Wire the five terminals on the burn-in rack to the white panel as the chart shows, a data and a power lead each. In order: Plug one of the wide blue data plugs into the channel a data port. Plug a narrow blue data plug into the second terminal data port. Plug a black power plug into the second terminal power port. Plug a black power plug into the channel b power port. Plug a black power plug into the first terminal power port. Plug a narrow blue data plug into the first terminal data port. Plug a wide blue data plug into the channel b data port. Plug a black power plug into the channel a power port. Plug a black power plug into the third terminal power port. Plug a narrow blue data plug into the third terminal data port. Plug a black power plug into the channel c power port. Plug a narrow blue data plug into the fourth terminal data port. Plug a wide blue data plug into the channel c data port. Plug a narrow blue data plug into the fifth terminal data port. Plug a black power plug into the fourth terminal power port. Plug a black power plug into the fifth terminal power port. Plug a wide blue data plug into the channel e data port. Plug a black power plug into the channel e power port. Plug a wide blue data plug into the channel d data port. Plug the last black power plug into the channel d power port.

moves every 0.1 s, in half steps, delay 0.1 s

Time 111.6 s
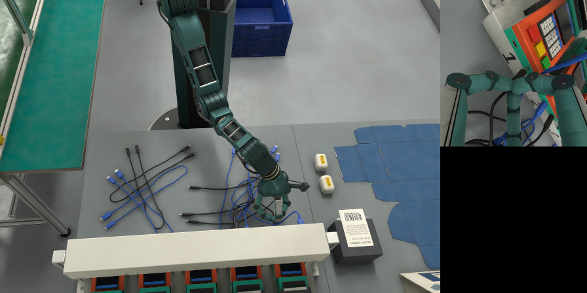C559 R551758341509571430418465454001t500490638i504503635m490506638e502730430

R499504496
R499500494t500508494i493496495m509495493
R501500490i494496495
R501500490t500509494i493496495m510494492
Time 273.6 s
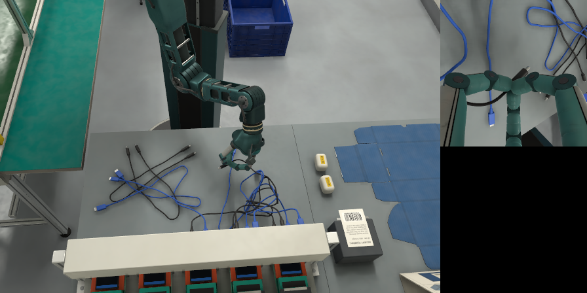C559 R515751387453585476423473558001t500489637i505503634m491505637e480719451

hold
hold
hold
R487480490498498498500
R473460478497494495500
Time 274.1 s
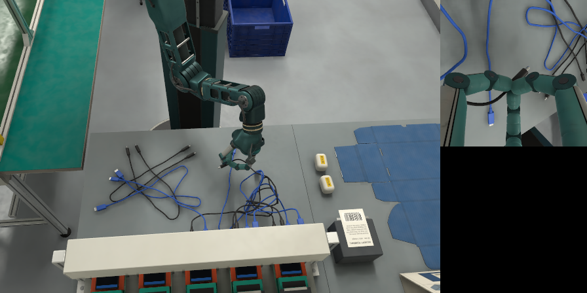C559 R515752387453585476423473558001t500489637i505503634m491505637e480719451

R459442466495484495500
R450432458495472495500
R450434458494466499500
R457444461491464503500
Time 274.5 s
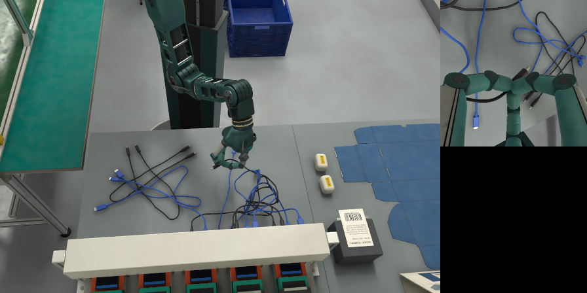C559 R506738379460586466414479547001t500489637i505503634m491505637e476719450

R465454460491464505500
R467460461491464507500
R470466459493464509500
R470468459491466509500
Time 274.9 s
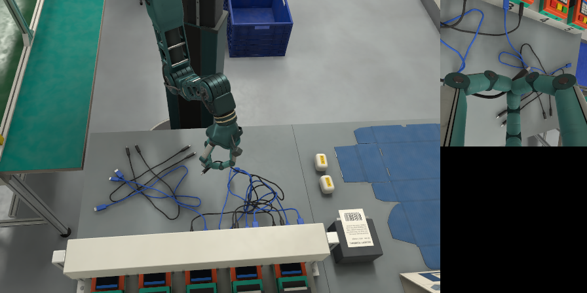C559 R499729371469582451405477523001t500489637i505503634m491505637e474719447

R472470457491466509500
R472474457491466509500
R473476453491464509500
R473478451491464509500
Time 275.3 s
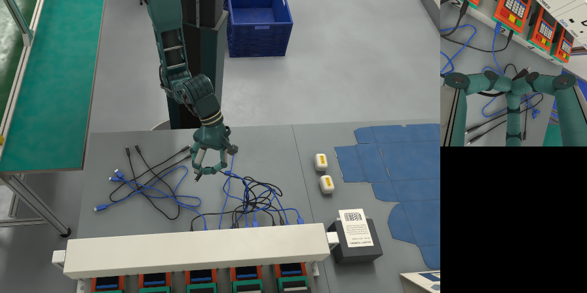C559 R494723362476577440404473503001t500489637i505503634m491505637e473718443

R474482446491464509500t500507495
R472488441493464509500t500508495i494497496m510494493
R479506440499464506500t500508494i493496495m511493492
R486524441508466503500t500509494m512493491
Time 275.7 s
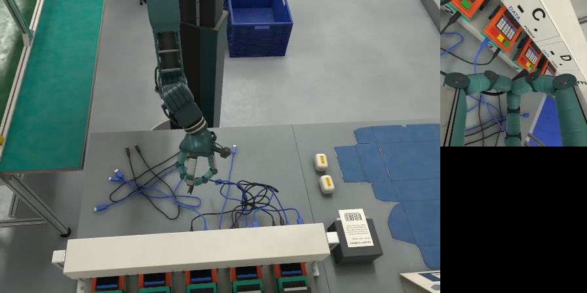C559 R488719349491571430409466477001t500489637i505503634m491505637e469715433

R494534443514470502500
R500536447514474500500
R503528450510484499500
R502516458
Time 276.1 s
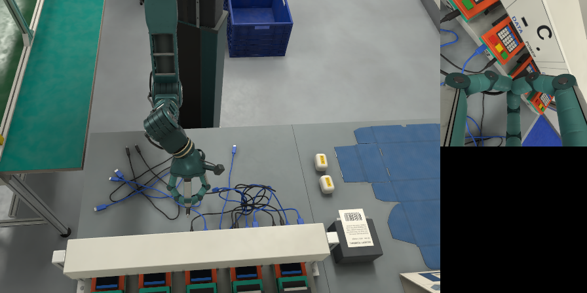C559 R487726339504577436416468457001t500490637i505503634m491505637e467711424

R502506474
Rt500508494i494496495m511494492
Rt500507495i495497496m509495493
hold
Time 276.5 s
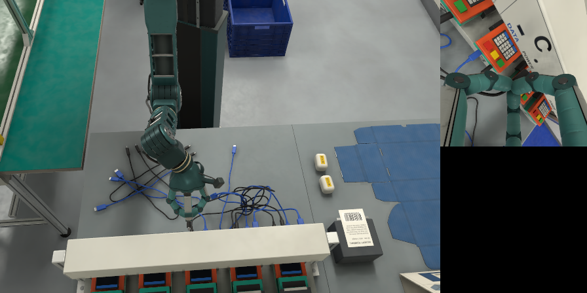C559 R487728333505578437417468454001t500490637i505503634m491505637e467709419

hold
hold
hold
hold
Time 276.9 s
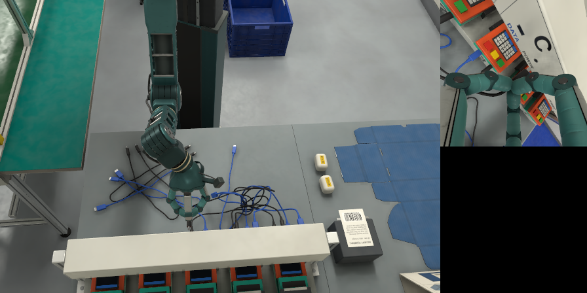C559 R487728333505578437417468454001t500490637i505503634m491505637e467709419

hold
hold
R503492490500492500500
R509488481500486500500
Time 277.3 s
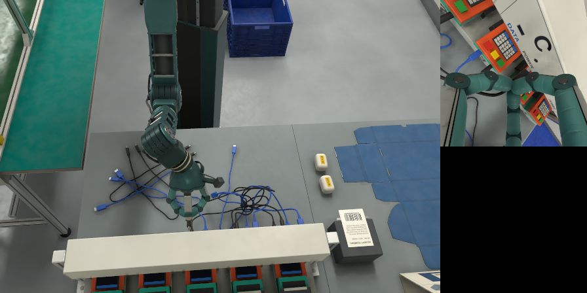C559 R487728333505578437417468454001t500490637i505503634m491505637e467708418

R505492482500488500500
R498502490
R495504495
R494506497
